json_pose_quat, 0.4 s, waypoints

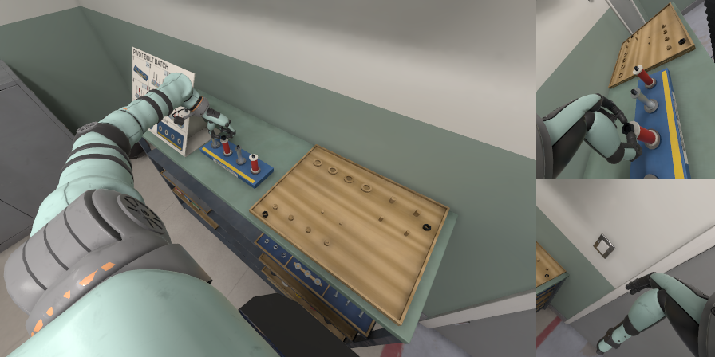R 405 -350 508, 0 0 -100, 100 0 0, 81, tips 13 -10 103, 18 89 104, 3 90 105. L 430 567 93, 0 0 -100, -61 79 0, 12, tips 15 -22 91, 15 -54 92, 6 -38 53. Base. Head 40 47. Camera 97 52 583, 46 44 -77, 64 -76 -6
{"right": {"position": [0.405, -0.350, 0.508], "rotation": [0.001, -0.707, -0.707, 0.001], "gripper": 0.081, "thumb": [0.013, -0.010, 0.103], "index": [0.018, 0.089, 0.104], "middle": [0.003, 0.090, 0.105]}, "left": {"position": [0.430, 0.567, 0.093], "rotation": [0.003, -0.325, 0.946, 0.001], "gripper": 0.012, "thumb": [0.015, -0.022, 0.091], "index": [0.015, -0.054, 0.092], "middle": [0.006, -0.038, 0.053]}, "base": [0.000, 0.000, 0.000], "head": [0.701, 0.819]}

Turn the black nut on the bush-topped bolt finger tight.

{"right": {"position": [0.406, -0.351, 0.507], "rotation": [0.001, -0.707, -0.707, 0.000]}, "left": {"position": [0.431, 0.567, 0.093], "rotation": [0.002, -0.350, 0.937, 0.001], "gripper": 0.013, "thumb": [0.014, -0.022, 0.090], "index": [0.014, -0.057, 0.092], "middle": [0.006, -0.036, 0.061]}, "base": [0.000, -0.001, 0.000]}
